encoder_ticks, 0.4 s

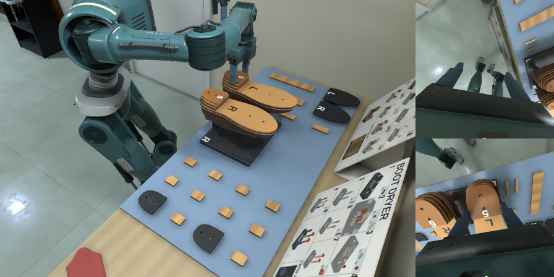R joints 99 25 -100 99 -83 82 107, 444 -63 202, 0 0 -100, 57 82 0, 67. L joints 110 59 -97 121 -77 94 -101, 378 230 279, 1 1 -100, 30 -95 0, 92. Torso joints 431. Base. Camera 348 -972 786, -1 72 -70, 100 1 0
3175,2329,905,3172,1105,2985,3269,67,3299,2716,945,3425,1174,3112,904,92,431,0,0,2048

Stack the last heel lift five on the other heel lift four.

3172,2328,903,3171,1101,2982,3269,59,3299,2716,945,3425,1174,3112,904,92,431,0,0,2048
